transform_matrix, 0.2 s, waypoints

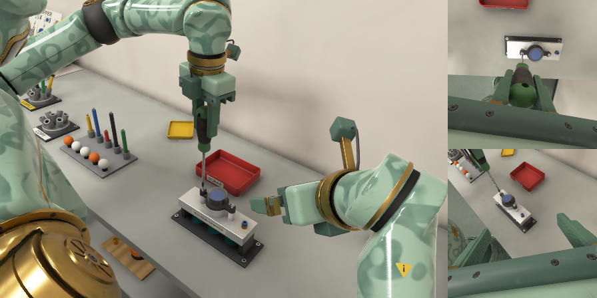R 418 -259 271, 29 69 -66, 92 -39 0, 110. L 432 -27 283, 0 1 -100, 0 -100 -1, 32. Base. Camera 80 -455 614, 57 60 -57, 75 -66 5
right matrix: 0.263 0.919 0.295 0.418 0.606 -0.395 0.691 -0.259 0.751 -0.003 -0.660 0.271; gripper: 0.110
left matrix: 1.000 0.000 0.001 0.432 0.000 -1.000 0.008 -0.027 0.001 -0.008 -1.000 0.283; gripper: 0.032
base: 0.000 0.000 0.000

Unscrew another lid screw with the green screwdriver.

right matrix: 0.263 0.919 0.295 0.418 0.606 -0.395 0.691 -0.259 0.751 -0.003 -0.660 0.270
left matrix: 0.887 -0.462 -0.004 0.432 -0.461 -0.887 0.003 -0.027 -0.005 -0.001 -1.000 0.283; gripper: 0.000
